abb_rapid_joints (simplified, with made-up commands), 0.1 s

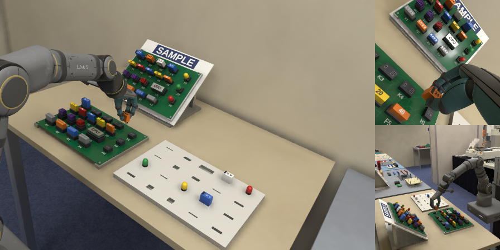R joints -16 19 -2 90 -16 36 26, 576 121 63, 1 0 -100, 100 -2 1, 10, tips 13 28 105, 20 50 105, 5 50 105. Torso joints 428. Base. Camera -52 -471 581, 74 43 -52, 57 -81 14
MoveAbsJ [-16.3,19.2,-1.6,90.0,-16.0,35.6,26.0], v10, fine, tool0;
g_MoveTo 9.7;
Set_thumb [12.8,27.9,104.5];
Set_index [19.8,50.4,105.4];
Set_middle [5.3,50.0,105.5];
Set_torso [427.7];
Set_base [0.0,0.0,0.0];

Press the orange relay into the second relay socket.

MoveAbsJ [-25.9,25.7,-2.5,81.5,-21.9,40.0,37.6], v400, fine, tool0;
g_MoveTo 0.0;
Set_thumb [14.5,47.5,97.1];
Set_index [18.4,41.9,102.3];
Set_middle [4.6,40.6,101.1];
Set_base [0.1,0.0,0.0];
